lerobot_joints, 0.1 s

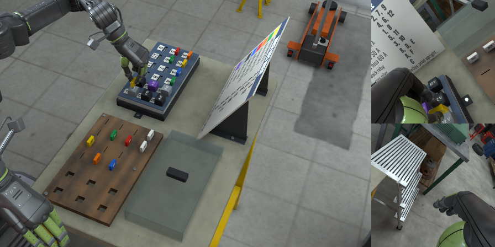R joints 114 36 -72 63 -104 94 -156, 597 -272 282, 0 0 -100, 100 0 0, 96, tips 15 -12 123, 21 106 124, 4 106 125, -13 107 122, -28 104 102. L joints 91 80 -68 119 76 -83 43, 439 359 103, 0 0 -100, -100 -9 0, 0, tips 15 -36 124, 16 -54 126, 7 -44 63, -10 -41 57, -22 -41 51. Torso joints 246. Camera 1019 -614 1138, -26 63 -73, 89 45 7
{"right_j1.pos": 113.9, "right_j2.pos": 36.3, "right_j3.pos": -72.2, "right_j4.pos": 62.9, "right_j5.pos": -103.9, "right_j6.pos": 93.9, "right_j7.pos": -155.5, "right_grip.pos": 100, "right_thumb_x.pos": 15.0, "right_thumb_y.pos": -12.1, "right_thumb_z.pos": 123.1, "right_index_x.pos": 21.1, "right_index_y.pos": 105.6, "right_index_z.pos": 124.2, "right_middle_x.pos": 4.0, "right_middle_y.pos": 106.3, "right_middle_z.pos": 125.3, "right_ring_x.pos": -12.5, "right_ring_y.pos": 106.7, "right_ring_z.pos": 121.6, "right_little_x.pos": -28.1, "right_little_y.pos": 104.4, "right_little_z.pos": 102.2, "left_j1.pos": 90.7, "left_j2.pos": 80.2, "left_j3.pos": -67.9, "left_j4.pos": 119.0, "left_j5.pos": 75.7, "left_j6.pos": -82.9, "left_j7.pos": 43.1, "left_grip.pos": 0, "left_thumb_x.pos": 14.7, "left_thumb_y.pos": -35.6, "left_thumb_z.pos": 123.9, "left_index_x.pos": 16.2, "left_index_y.pos": -54.5, "left_index_z.pos": 125.9, "left_middle_x.pos": 6.7, "left_middle_y.pos": -44.0, "left_middle_z.pos": 63.4, "left_ring_x.pos": -9.7, "left_ring_y.pos": -41.1, "left_ring_z.pos": 56.8, "left_little_x.pos": -21.5, "left_little_y.pos": -41.0, "left_little_z.pos": 51.1, "t1.pos": 245.7}

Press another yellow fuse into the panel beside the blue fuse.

{"right_j1.pos": 113.8, "right_j2.pos": 36.2, "right_j3.pos": -72.2, "right_j4.pos": 62.9, "right_j5.pos": -103.9, "right_j6.pos": 93.9, "right_j7.pos": -155.6, "right_grip.pos": 100, "right_thumb_x.pos": 14.9, "right_thumb_y.pos": -12.0, "right_thumb_z.pos": 123.1, "right_index_x.pos": 21.1, "right_index_y.pos": 105.6, "right_index_z.pos": 124.3, "right_middle_x.pos": 3.9, "right_middle_y.pos": 106.3, "right_middle_z.pos": 125.3, "right_ring_x.pos": -12.6, "right_ring_y.pos": 106.7, "right_ring_z.pos": 121.6, "right_little_x.pos": -28.2, "right_little_y.pos": 104.3, "right_little_z.pos": 102.2, "left_j1.pos": 89.0, "left_j2.pos": 83.8, "left_j3.pos": -67.2, "left_j4.pos": 112.3, "left_j5.pos": 77.5, "left_j6.pos": -79.1, "left_j7.pos": 33.7, "left_grip.pos": 0, "left_thumb_x.pos": 16.1, "left_thumb_y.pos": -46.5, "left_thumb_z.pos": 120.1, "left_index_x.pos": 18.2, "left_index_y.pos": -42.4, "left_index_z.pos": 120.8, "left_middle_x.pos": 6.7, "left_middle_y.pos": -44.8, "left_middle_z.pos": 62.8, "left_ring_x.pos": -9.7, "left_ring_y.pos": -41.9, "left_ring_z.pos": 56.2, "left_little_x.pos": -21.1, "left_little_y.pos": -40.8, "left_little_z.pos": 51.1, "t1.pos": 245.7}
